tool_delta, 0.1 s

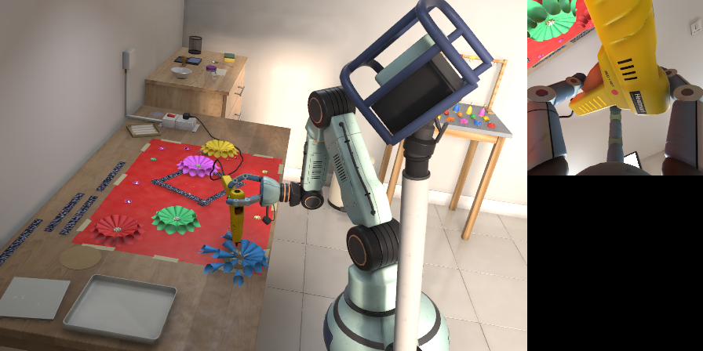R -1 782 1414, -100 4 -4, -2 -86 -51, 70, tips 0 -53 146, 57 30 148, -10 7 144. Base. Camera 1722, 6 45 89, 99 -13 0

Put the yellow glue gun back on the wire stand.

R490513500501500501486t500512499i499499501m500492498
